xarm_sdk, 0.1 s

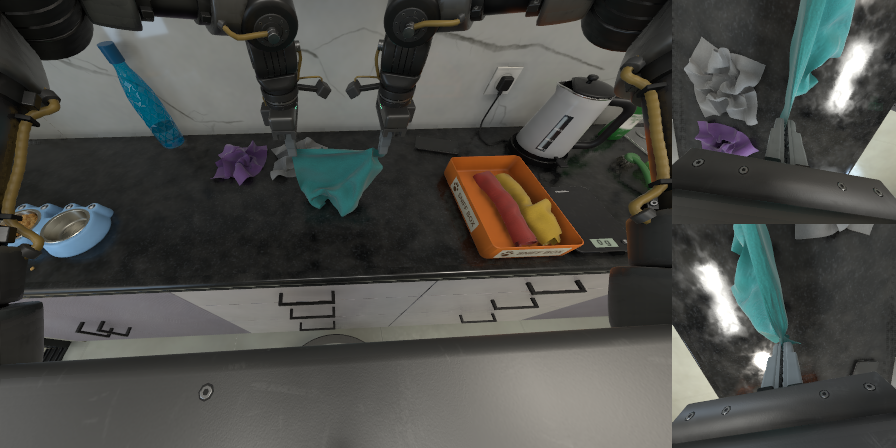R 582 -146 164, 5 0 -100, 100 -1 5, 2. L 584 78 167, 6 0 -100, -100 1 -6, 3. Base. Head -3 56. Camera 121 -4 521, 56 -3 -83, -5 -100 0
right.set_servo_cartesian([582.5, -146.3, 164.5, 177.3, -0.3, 89.5])
right.set_gripper_position(14)
left.set_servo_cartesian([583.8, 78.2, 166.9, -176.7, 0.0, -90.4])
left.set_gripper_position(22)
base.move(0.0, 0.0, 0.0)
head.move(-3.1, 56.1)

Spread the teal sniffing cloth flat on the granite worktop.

right.set_servo_cartesian([588.3, -147.6, 191.7, 175.7, -0.2, 89.5])
right.set_gripper_position(0)
left.set_servo_cartesian([589.6, 81.1, 195.0, -175.3, -0.1, -90.1])
left.set_gripper_position(44)
